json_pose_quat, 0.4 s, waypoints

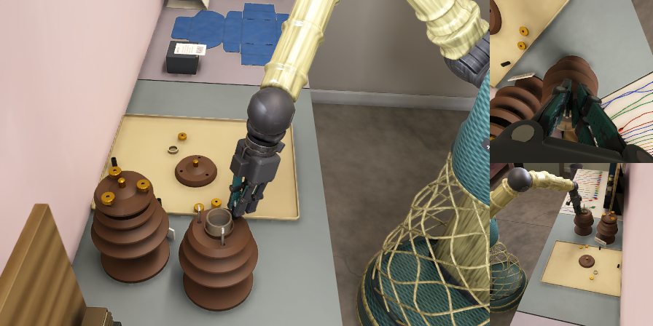R 845 -127 1035, 22 1 -98, -5 100 0, 13. Base. Camera 1189 420 1765, -39 -62 -69, -87 49 5
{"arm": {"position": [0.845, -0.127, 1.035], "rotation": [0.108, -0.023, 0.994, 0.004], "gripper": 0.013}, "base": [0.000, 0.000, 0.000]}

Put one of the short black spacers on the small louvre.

{"arm": {"position": [0.846, -0.126, 1.033], "rotation": [0.107, -0.023, 0.994, 0.004], "gripper": 0.024}}
